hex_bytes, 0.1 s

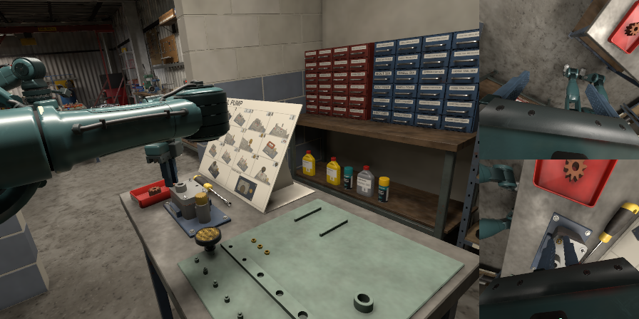R -225 294 724, 0 100 0, 33 0 94, 17. L -586 163 815, 0 100 0, 82 0 -58, 110. Base. Camera 376, -3 33 94, 99 10 0

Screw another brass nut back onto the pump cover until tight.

7A57C67A57FE80162ECCB800800800800800800000800800800
